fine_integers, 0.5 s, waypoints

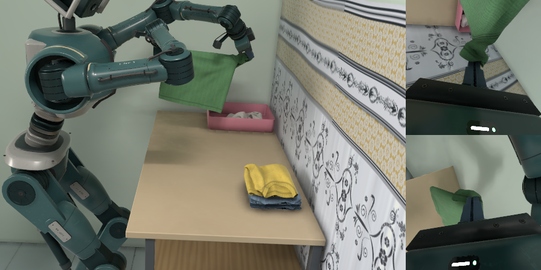R 313 239 341, 10 87 -48, -1 48 87, 3. L 632 229 347, 50 53 -69, -12 82 55, 3. Base. Camera 340 -1358 646, 8 93 -37, 100 -6 6
31345,23932,34136,620,26214,15463,254,63177,22921,34747,567,24798,7974,255,0,0,0

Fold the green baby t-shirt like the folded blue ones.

32010,23559,33574,531,25355,17003,0,62554,22370,34189,550,24349,10154,565,1,-4,0
